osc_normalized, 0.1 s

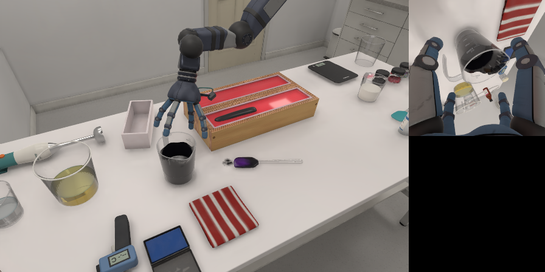R 536 154 170, 35 35 -87, 68 55 49, 150, tips 0 -86 147, 86 0 147, 0 86 147, -86 0 147. Base. Camera 754 783 704, -33 -68 -65, -90 44 -1

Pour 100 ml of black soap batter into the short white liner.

[-0.003, -0.001, -0.002, -0.006, -0.005, 0.001, -1.00, 0.000, 0.000, 0.000, 0.000, 0.000, 0.000, 0.000, 0.000, 0.000, 0.000, 0.000, 0.000, 0.000, 0.000, 0.000]
